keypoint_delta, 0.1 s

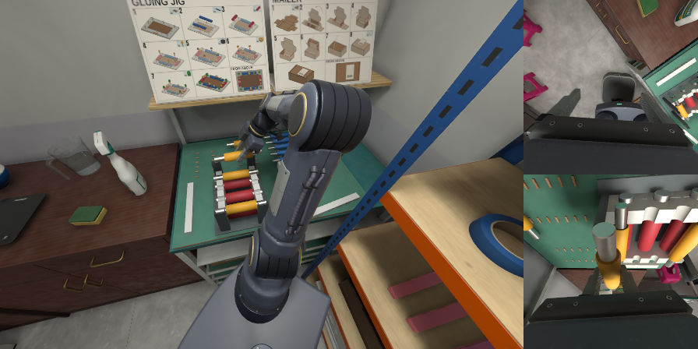R -86 455 496, -55 83 -4, 23 10 -97, 33. L -489 246 56, 0 100 0, 53 0 85, 110. Base. Head -58 49. Camera 638, 0 75 66, 100 0 0

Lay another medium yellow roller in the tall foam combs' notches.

R503514451502502479497496501 L500500500500500500500500500 B500500500 E501499
